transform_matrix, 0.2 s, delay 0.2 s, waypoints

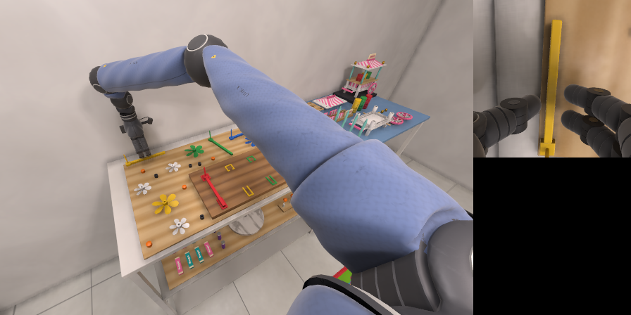R 979 16 61, -1 -1 -100, -100 -5 1, 22, tips 0 -23 176, 15 22 178, -15 21 178. Base. Head -28 41. Camera 134 -42 659, 66 -35 -66, -47 -89 0
matrix: 0.050 -0.999 -0.007 0.979 -0.999 -0.050 -0.008 0.016 0.008 0.007 -1.000 0.061; gripper: 0.022; thumb: 0.000 -0.023 0.176; index: 0.015 0.022 0.178; middle: -0.015 0.021 0.178
base: 0.000 0.000 0.000
head: -0.484 0.718

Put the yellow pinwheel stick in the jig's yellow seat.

matrix: 0.055 -0.998 -0.002 0.978 -0.998 -0.055 -0.004 0.015 0.004 0.003 -1.000 0.034
base: 0.000 0.001 0.000
